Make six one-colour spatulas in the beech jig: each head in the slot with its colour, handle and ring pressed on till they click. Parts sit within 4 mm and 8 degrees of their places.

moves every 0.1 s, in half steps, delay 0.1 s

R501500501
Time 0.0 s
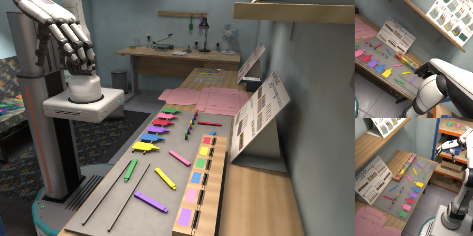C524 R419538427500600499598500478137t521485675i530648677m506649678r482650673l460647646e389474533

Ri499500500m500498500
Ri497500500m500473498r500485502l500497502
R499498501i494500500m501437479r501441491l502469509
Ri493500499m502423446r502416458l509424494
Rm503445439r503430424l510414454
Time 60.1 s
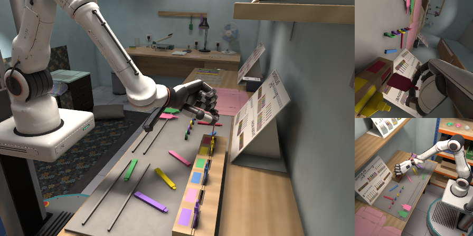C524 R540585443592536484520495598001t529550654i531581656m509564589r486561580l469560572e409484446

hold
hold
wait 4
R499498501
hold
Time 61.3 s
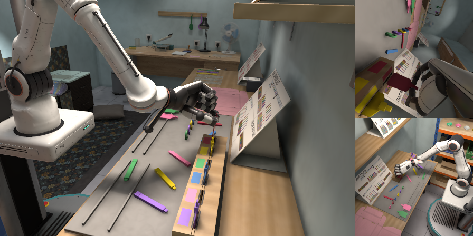C524 R540585443592535483520495598001t529550654i531581656m509564589r486561580l469560572e410484446

R499512499498498486500
R500512500
R499510501499500496500i495482488
R496514501
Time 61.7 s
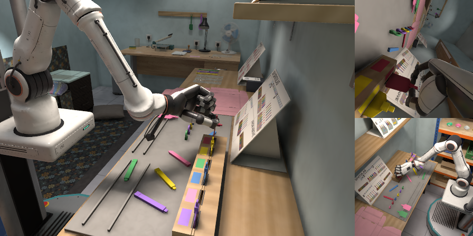C524 R540587443595527484518494598001t529550654i535580656m509564589r486561580l469560572e414486444

hold
R499508501t507518492i500484491
hold
Ri503487493
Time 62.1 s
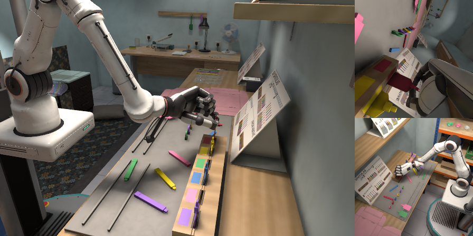C524 R540589443595527484518495598001t529549654i526580655m509564589r486561580l469560572e415487443

R497496500
R497490500
R497484500t500516493i503485492
R497480500
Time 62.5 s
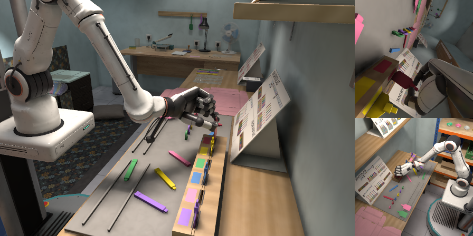C524 R540588443595527484518495598000t533551654i526581656m509564589r486561580l469560572e414487443

R497482500
Rt499516493i502484491
R500496500
hold
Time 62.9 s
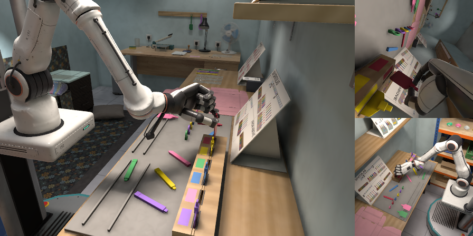C524 R540585444595526484518495598000t532551654i527581656m509564589r486561580l469560572e412486444

Rt498515493i502485491
hold
hold
hold
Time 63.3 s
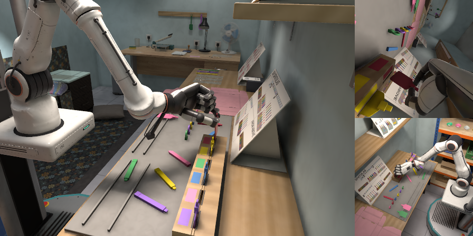C524 R540585444595526484518495598000t531551654i526581656m509564589r486561580l469560572e413486444

R497498500494498503500
R496498498487496504500
R497498500480494505500
R497498500474492508500
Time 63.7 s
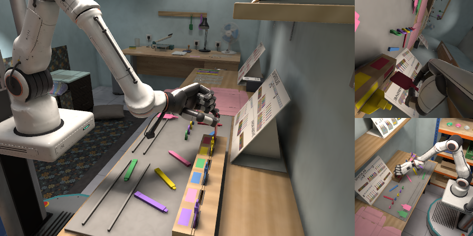C524 R540585443595527484516500599000t530551654i526581656m509564589r486561580l469560572e412485445

R497498500476494509500
R497498500481496506500
R496500501490496504500t498515493
hold
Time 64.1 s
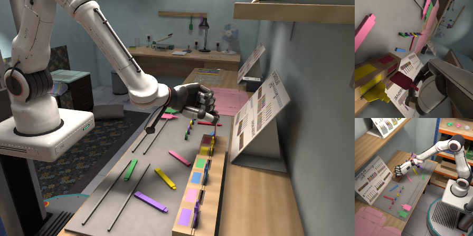C524 R540586444594529484511518598000t530551654i526581656m509564589r486561580l469560572e408483447

hold
hold
hold
hold
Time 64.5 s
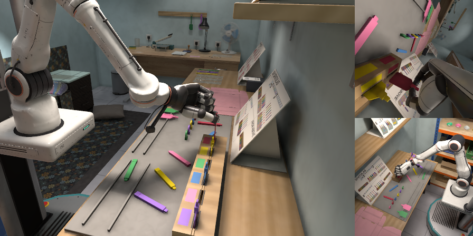C524 R540586444594529484510519598000t528551654i526581656m509564589r486561580l469560572e408483447

hold
R499500499506502500500
R499502499513506499500
R499506499516506499500t499514493
R499510499513504499500
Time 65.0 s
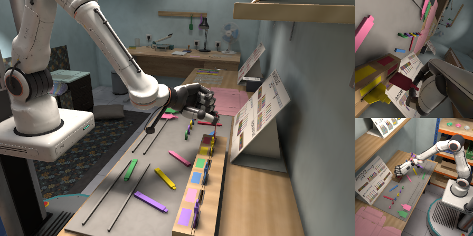C524 R540586443594531484513512598000t528551654i526581656m509564589r486561580l469560572e410484446

R499512499508502500500
R499510499
R499506499t499515493i503483490
R497504500
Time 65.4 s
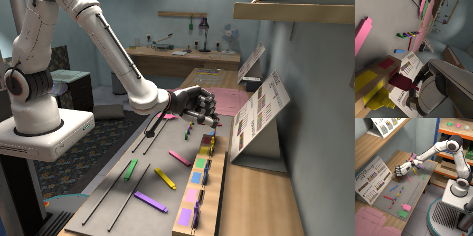C524 R540589443594531484514508599001t527550654i526581656m509564589r486561580l469560572e411485445

R497502500
hold
hold
R499494499
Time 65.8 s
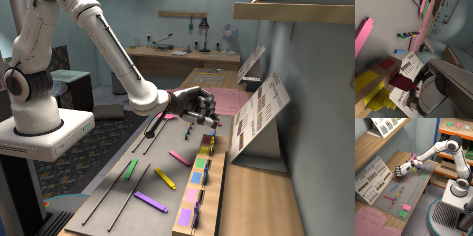C524 R540589443594531484514508599000t526551654i526581656m509564589r486561580l469560572e412485445

R499486499
R497480500
R497480500
R497488500
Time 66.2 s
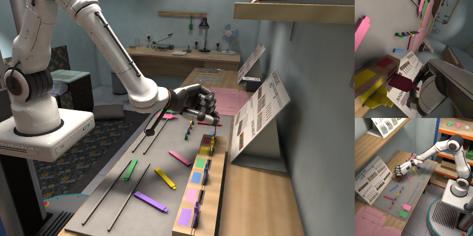C524 R540587443594531484514508599001t526550654i526581656m509564589r486561580l469560572e410484445

hold
hold
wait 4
R497500500504502499500
R497504500511504498500
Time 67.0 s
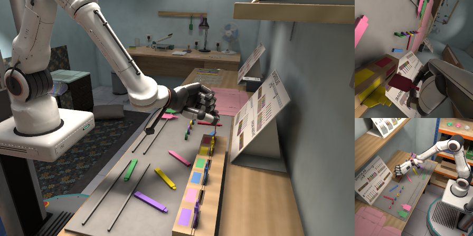C524 R540586443594531484515507599001t526550654i526581656m509564589r486561580l469560572e410484446

R499508499514504498500
R499510499511504498500
R497510500507502499500
R497510500
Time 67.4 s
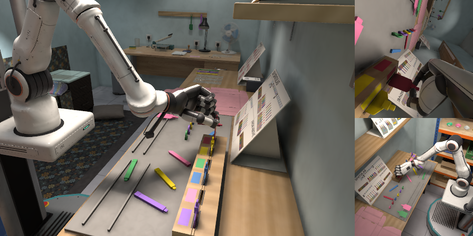C524 R540588443593532484517498598001t526550654i526581656m509564589r486561580l469560572e412485445

R499508499
R497504500
hold
hold
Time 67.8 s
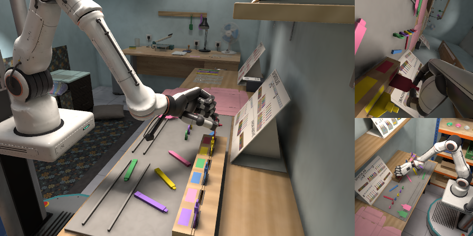C524 R540590443593532484517498598001t526550654i526581656m509564589r486561580l469560572e414486444

R500498500
hold
R497500500
R497506500
R497516500
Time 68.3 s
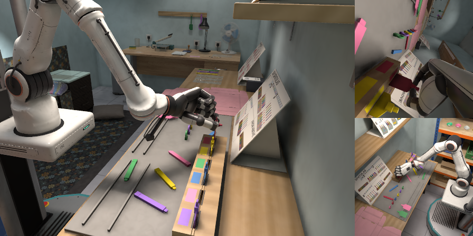C524 R540590443594532484517498598001t526550654i526581656m509564589r486561580l469560572e414486444

R497528500
R497534500
R499532499t499515493
R499524499
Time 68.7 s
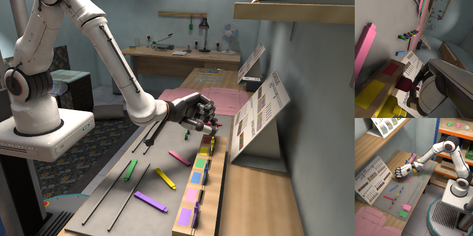C524 R540596443593532484517498598001t526550654i526581656m509564589r486561580l469560572e418489442

R497516500
R497506500
hold
hold
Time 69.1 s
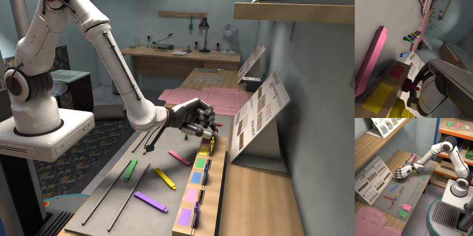C524 R540600443594532484517498598001t525550654i526581656m509564589r486561580l469560572e420491441

Rt500508497i502491495
Rt501500500i500499500
Rt500499500i500501500
Rt500499500i500501500
Rt500499499i500502499
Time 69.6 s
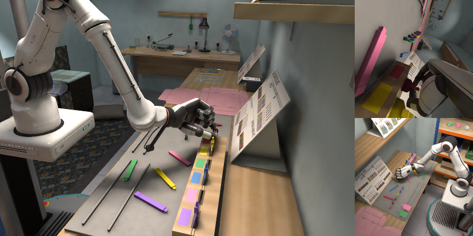C524 R540600443594532484517498598004t525548655i526583657m509564589r486561580l469560572e420491441

Rt500498499i500502499
Rt500494500i499506500m500499506r500497504l501498504
Rm500499508r500496505l500498504
Rt499498501m500499508r500497509l501497508
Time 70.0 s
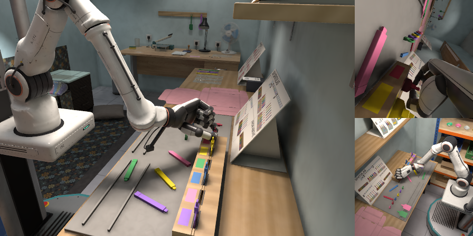C524 R540600443593532484517498598008t525546654i525586656m509563590r486560580l469559573e420491441

Rm499500509r500500506l500499505
Rm499500508r500500504l500500505
Rm500500503r500500503l500500502
Rm500500503r500500503l501500502
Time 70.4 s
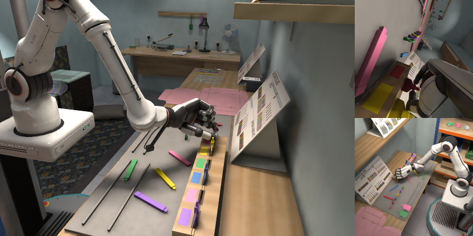C524 R540600443594532484517498598011t524544655i525590657m509562602r486558589l469557580e420491441

Rr500500503l501500502
Rr500500503l501500502
R497498500l500499502
R494496500m500500501
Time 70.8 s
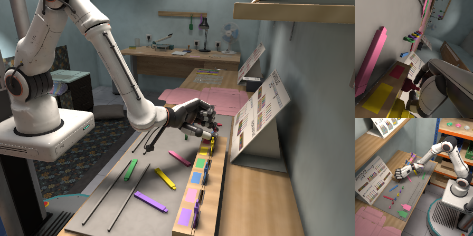C524 R540600443594532484517498598011t524544655i525590657m509562605r486557593l470556584e420491441

R489494502
R481490504l501500500
R474486508500502500500
R468484516499504501500
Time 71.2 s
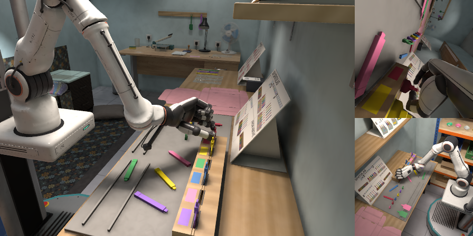C524 R536598444593532484518498598011t524544655i525590657m509562605r486557594l470556584e417489442

R465486530497508506500
R465488541494512508500
R465492560490514512500
R468498574487516518500
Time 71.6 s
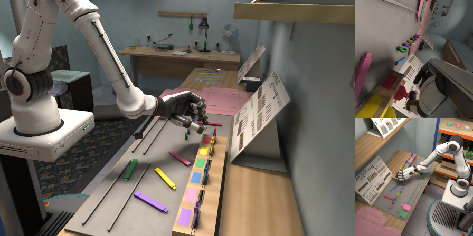C524 R529597453590536475526504597011t524544655i525590657m509562605r486557594l470556584e408482451

R470502582487516521500
R471506590488514525500
R476508588491512528500
R477506590493512531500
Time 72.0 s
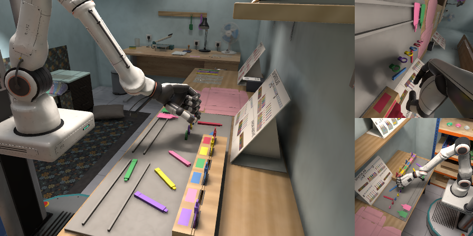C524 R524599468580547462535517592011t524544655i525590657m509562605r486557594l470556584e400479459

R477506587500510533500
R477506590506508536500
R480506587509508539500
R480506584509508539500
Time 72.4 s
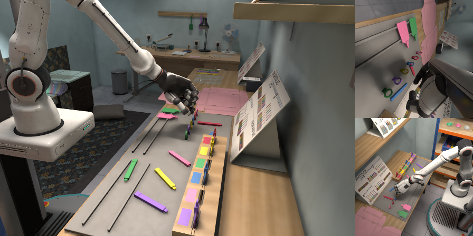C524 R519601487562565456536526590011t524544655i525590657m509562605r486557594l470556584e396478466

R481506586509510539500
R481508589511512541500
R483506587515510546500
R484506580522508547500
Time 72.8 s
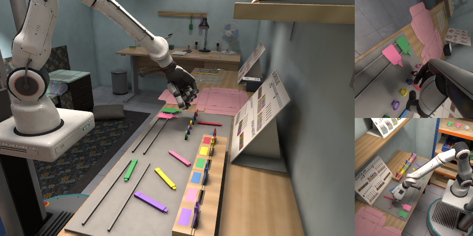C524 R513604508532585457533532589011t524544655i525590657m509562605r486557594l470556584e405481473

R486506576531506548500
R489508565534506545500
R491508561538504544500
R492512556540504542500
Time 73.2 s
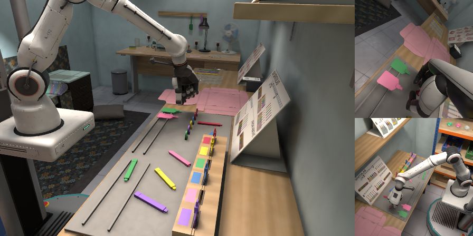C524 R508607524502597474528524593011t524544655i525590657m509562605r486557594l470556584e415487476

R494514549538502538500
R496520542537502534500
R497524532532502528500
R496524520522504521500
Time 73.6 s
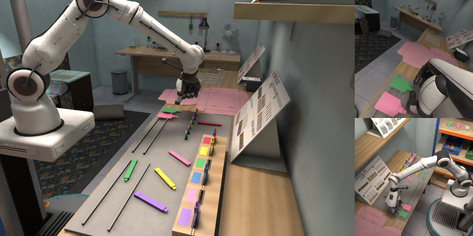C524 R505611537473596501523505597011t524544655i525590657m509562605r486557594l470556584e432500478

R498520510514504512500
R499514501507502504500
R500510497
hold
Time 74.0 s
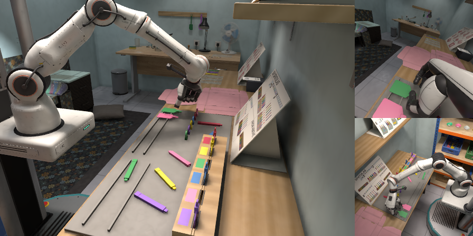C524 R504614540468594507524501597011t524544655i525590657m509562605r486557594l470556584e435504478

hold
hold
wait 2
R497504497
R499514496501500501500
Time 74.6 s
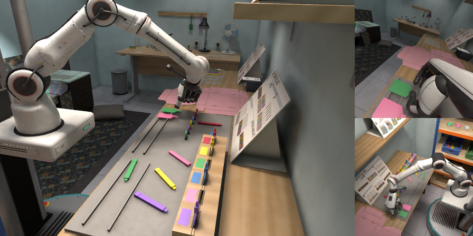C524 R505615539468594508524500597011t524544655i525590657m509562605r486557594l470556584e436504477

R499524496
R500532497
R499532499
R497528497
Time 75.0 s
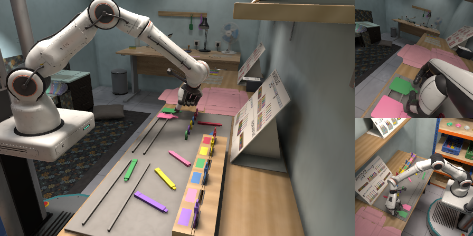C524 R505621539467594508524500597011t524544655i525590657m509562605r486557594l470556584e439508478

R499516499501500499500
R499508499
R499502499
hold
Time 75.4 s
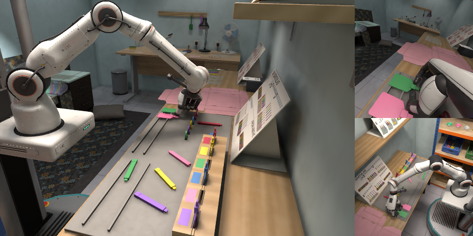C524 R505625539467594509524500597011t524544655i525590657m509562605r486557594l470556584e440509478

hold
Rt500503500i500497500
Rt500505500i500495500
Ri501495500
Rt500503500i501495500
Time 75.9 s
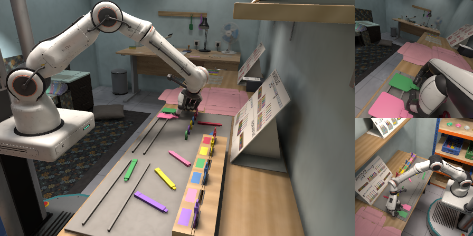C524 R505625539467594509524500597006t524547655i525587657m509562605r486557594l470556584e440509478

Rt500502500i501495500
Rt500502500i500495500
Rt500501498i500497498
Rt501509495i501491494m500500496r500500496l500500497
